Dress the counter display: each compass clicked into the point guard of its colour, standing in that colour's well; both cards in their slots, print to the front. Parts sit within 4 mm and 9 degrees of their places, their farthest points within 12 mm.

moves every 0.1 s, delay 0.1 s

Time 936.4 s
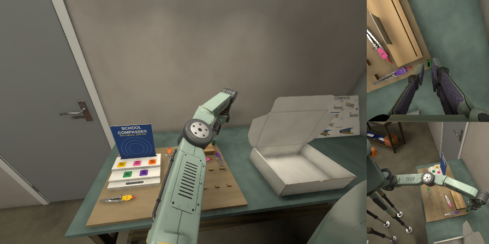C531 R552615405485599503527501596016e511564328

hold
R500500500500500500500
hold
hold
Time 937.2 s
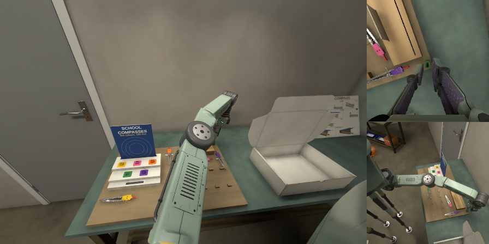C531 R553618405485599503521500598022e512566328

R500516500500494500500
R500515500
R500512500
R500508500
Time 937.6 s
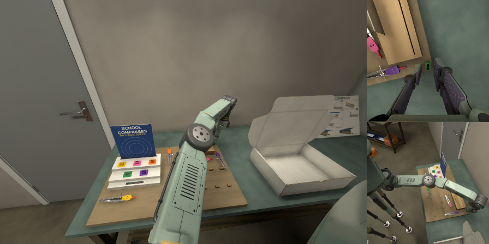C531 R553624405484599502514500599026e512568328

R500504500
hold
hold
R500500500500500500483
hold
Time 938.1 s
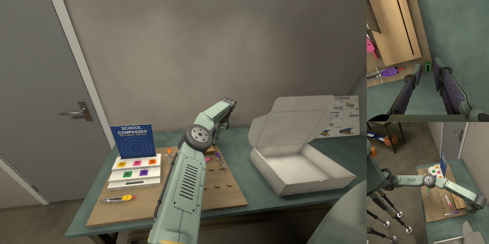C531 R553627405484599502514500599026e511569329

hold
hold
hold
R499500500500500500496
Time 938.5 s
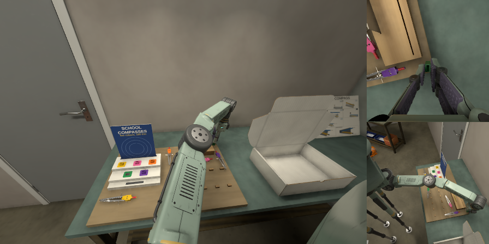C531 R553627405484599502514500599012e511569329

R499500500500500500496
hold
hold
hold
R500493500
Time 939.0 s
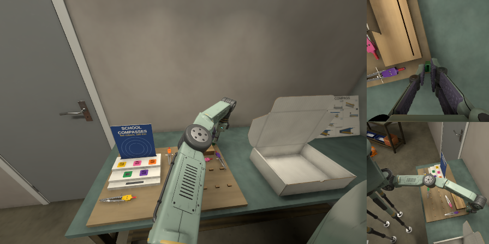C531 R553627405484599502514500599012e511569329

R500486500
R501475500
R499469498500502500500
R493470490498511499500
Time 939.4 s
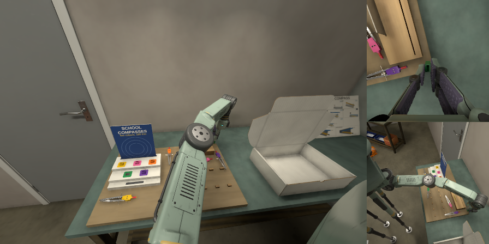C531 R553621405485599502514500599012e513567328

R485476481497521498500
R479484476496526497500
R476489474496527497500
R474492473496527498500
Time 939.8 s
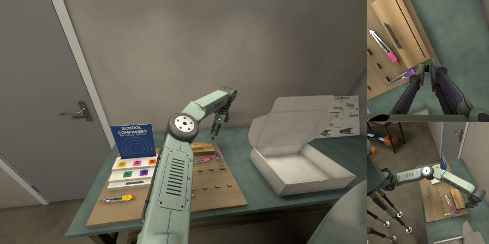C531 R547610398487599503539502592012e497557327

R470493471496527498500
R465494469496528498500e444497489
R461494468496528497500e441502486
R458495468497527497500e443501481
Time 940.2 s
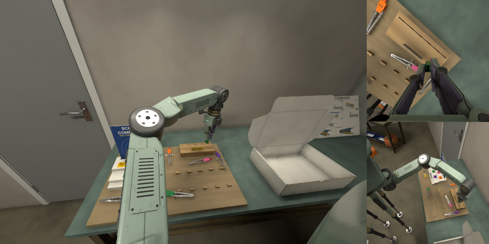C531 R534607386491600503573504568012e472551323

R456496467497527498500
R452497466498528498500
R450498467498528498500
R447499468498528498500
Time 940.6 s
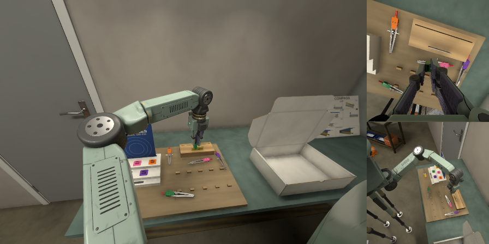C531 R515605372496600504594503533012e448551313

R448499470498527498500
R448500472499527498500
R446501473499528498500
R447502476499528498500e464516457
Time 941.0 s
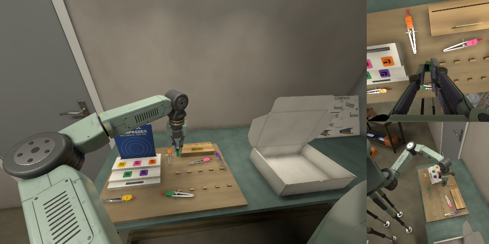C531 R492604359500600504600500492012e426556296

R448503478500528498500
R449504481501528498500
R451505483501528498500
R455506486501527498500e484515467
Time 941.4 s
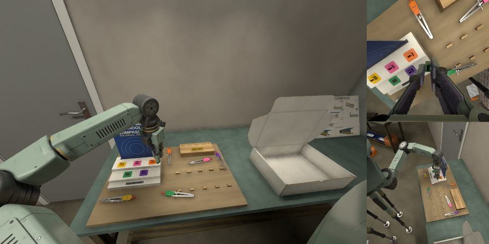C531 R470605349505600503588497452012e412564277

R458506489501527498500e488506467
R461507491502527498500e492502472
R465508494503527498500e493508478
R469509497503527498500
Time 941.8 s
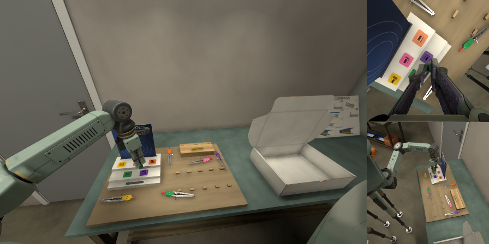C531 R451608344510599503561496421012e406569264

R473509499503527499500e496510488
R477510500504525499500e498502489
R481511501503521499500e498504492
R488512501502514499500
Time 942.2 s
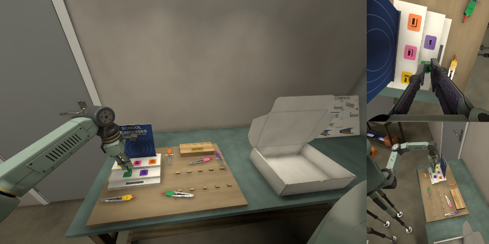C531 R439612343514599503526499403012e404572257

R493512501501508499500
R497507501501504500500
hold
hold
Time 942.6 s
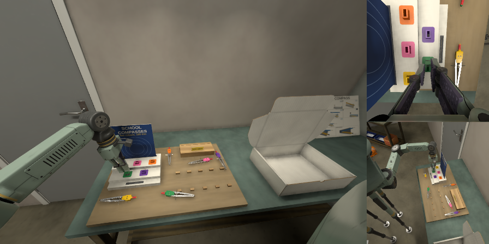C531 R435616344516599503511501401012e404576256

hold
R500502500
R500503500
R500505500
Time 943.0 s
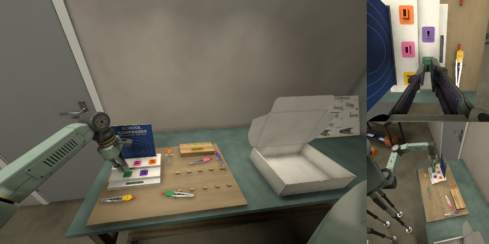C531 R435617344515599503511501401012e404576256

R500505500
R500505500
R500505500
R500506500
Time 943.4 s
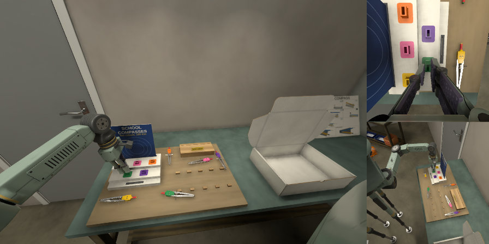C531 R435619344515599503511501401012e403577256

R499506500
R499505500
R500505500
R500506500
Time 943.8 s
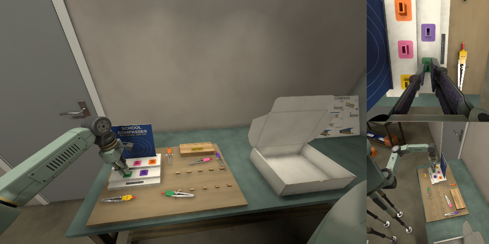C531 R435621344516599503511501401012e403578256

R500506500
R500505500
R500505500
hold
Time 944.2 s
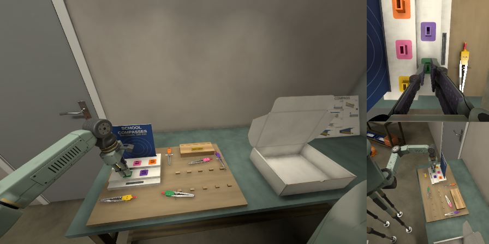C531 R435624344515599503511501401012e403580256

hold
R500501500500500500510
R500501500500500500505
hold
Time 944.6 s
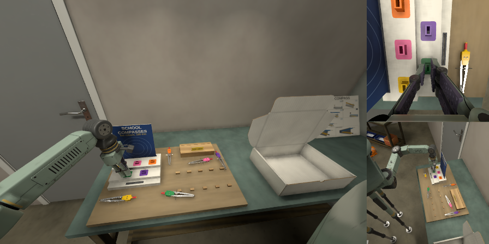C531 R435624344516599503511501401012e403580256

hold
hold
hold
R500493500500500500503
R500486500
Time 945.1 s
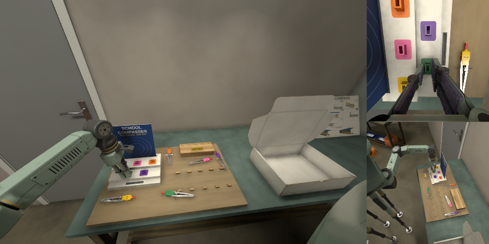C531 R435625344516599503511501401017e403580256

R500477500
R500471500
R500474500
R501482500
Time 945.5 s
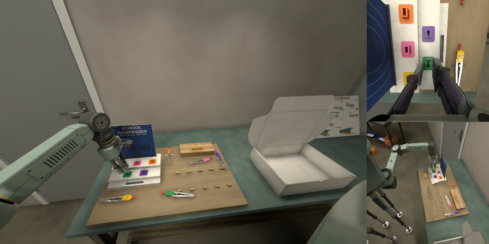C531 R435615344515599503511501401020e404575256

R500491500
hold
hold
hold
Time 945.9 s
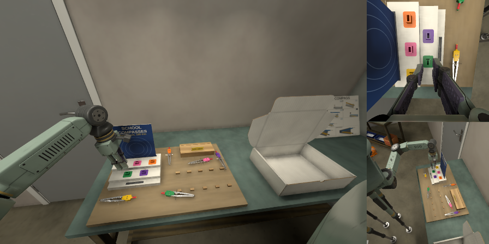C531 R435610344516599503511501401020e404573257

B497498500
B487492500
B473485500
B461478500
B455474500
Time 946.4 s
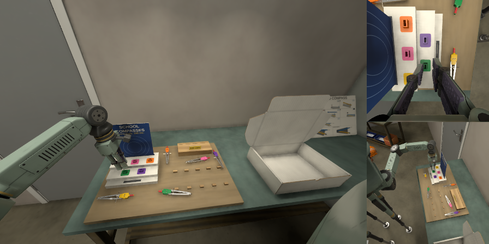C531 R435611343516599503511501401020e405573256

B452472501
B455474501
B462478500
B473484500
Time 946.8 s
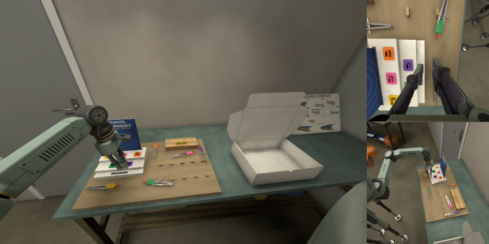C531 R435610344515599503511501401020e404573257

B487492500
hold
hold
hold
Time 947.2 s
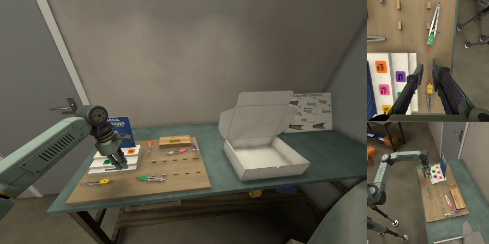C531 R435610344515599503511501401020e404573257

hold
hold
hold
R504500505
